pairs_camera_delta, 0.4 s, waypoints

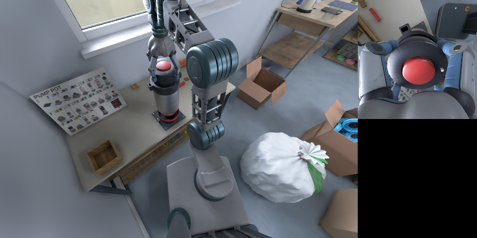R -71 -236 610, -1 52 86, -56 71 -43, 124, tips 0 -71 158, 72 0 158, 0 72 158, -71 0 158. Base. Camera 787, 0 -54 -84

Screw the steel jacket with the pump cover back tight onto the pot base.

position x=-4 y=+14 z=+35 grip=-15 thumb thumb_x=+0 thumb_y=+23 thumb_z=-1 index index_x=-36 index_y=+2 index_z=-2 middle middle_x=-1 middle_y=-38 middle_z=-3 ring ring_x=+37 ring_y=+2 ring_z=-3 | base forward=+0 left=+0 turn_left=+0.0
